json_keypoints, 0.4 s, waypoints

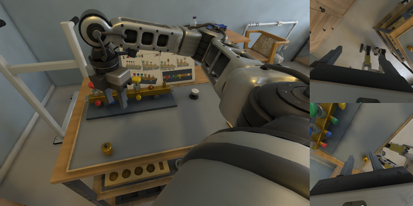R 395 -200 982, 0 -1 -100, -96 -26 0, 46. L 364 275 1073, 0 0 -100, 0 -100 0, 110. Base. Head -47 43. Camera 97 -60 1266, 50 -53 -69, -73 -69 0
{"right": {"points": [395.5, -199.3, 1101.9, 427.1, -191.4, 981.8, 363.6, -208.9, 982.0]}, "left": {"points": [364.1, 275.2, 1193.2, 364.3, 210.2, 1073.2, 364.2, 340.2, 1073.2]}, "base": [0.0, 0.0, 0.000], "head": [-0.814, 0.756]}

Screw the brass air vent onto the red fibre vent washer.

{"right": {"points": [367.3, -109.3, 1011.6, 398.8, -99.1, 891.6, 336.1, -119.3, 891.5]}, "left": {"points": [364.2, 275.3, 1193.0, 364.3, 210.2, 1073.0, 364.2, 340.2, 1072.9]}}
